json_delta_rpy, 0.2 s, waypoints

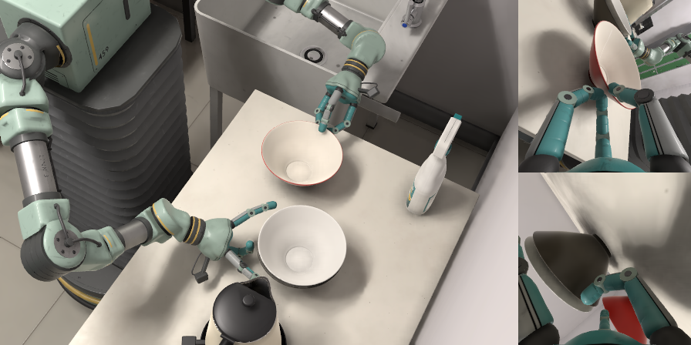R 573 -164 882, 84 35 -42, -53 72 -45, 142, tips 0 -113 126, -18 -10 100, -94 54 130. L 547 181 920, 1 -95 -32, -7 -32 94, 4, tips 0 14 147, 4 -7 142, -3 -7 141. Camera 876 -805 2365, -24 47 -85, 87 49 3

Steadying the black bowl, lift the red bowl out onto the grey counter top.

{"right": {"position": {"x": -0.1, "y": 0.1, "z": 0.2}, "rotation": {"roll": 0.1, "pitch": 0.0, "yaw": 0.0}, "thumb": {"thumb_x": 0.0, "thumb_y": 0.3, "thumb_z": 0.2}, "index": {"index_x": -0.1, "index_y": 0.0, "index_z": -0.3}, "middle": {"middle_x": -1.1, "middle_y": 0.5, "middle_z": -1.1}}, "left": {"position": {"x": -0.4, "y": 0.1, "z": 1.3}, "rotation": {"roll": -0.2, "pitch": 0.0, "yaw": 0.0}, "grip": 0.20, "thumb": {"thumb_x": 1.0, "thumb_y": -34.0, "thumb_z": -25.0}, "index": {"index_x": -25.1, "index_y": 19.0, "index_z": -24.0}, "middle": {"middle_x": 24.1, "middle_y": 19.0, "middle_z": -23.0}}}
